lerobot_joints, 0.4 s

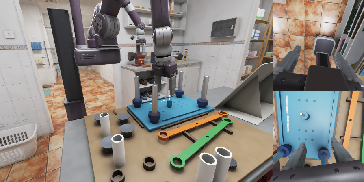R joints 62 29 29 114 57 11 47, 238 -447 1008, 15 4 -99, 26 -97 0, 66. L joints -1 23 13 106 0 38 1, 439 180 1137, 0 0 -100, 0 -100 0, 94. Torso joints 873. Base. Camera -108 -884 1192, 40 86 -32, 90 -43 -2
{"right_j1.pos": 62.0, "right_j2.pos": 28.6, "right_j3.pos": 29.0, "right_j4.pos": 114.2, "right_j5.pos": 56.9, "right_j6.pos": 10.6, "right_j7.pos": 46.9, "right_grip.pos": 70, "left_j1.pos": -1.2, "left_j2.pos": 22.9, "left_j3.pos": 12.9, "left_j4.pos": 106.0, "left_j5.pos": 0.1, "left_j6.pos": 38.3, "left_j7.pos": 1.2, "left_grip.pos": 100, "t1.pos": 873.5, "forward.pos": 0.0, "left.pos": 0.0, "turn_left.pos": 0.0}

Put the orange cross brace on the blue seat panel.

{"right_j1.pos": 66.5, "right_j2.pos": 44.7, "right_j3.pos": 24.0, "right_j4.pos": 98.5, "right_j5.pos": 56.7, "right_j6.pos": 14.6, "right_j7.pos": 52.1, "right_grip.pos": 70, "left_j1.pos": -1.2, "left_j2.pos": 22.9, "left_j3.pos": 12.9, "left_j4.pos": 106.0, "left_j5.pos": 0.0, "left_j6.pos": 38.3, "left_j7.pos": 1.2, "left_grip.pos": 100, "t1.pos": 873.5, "forward.pos": -0.1, "left.pos": 0.0, "turn_left.pos": 0.0}
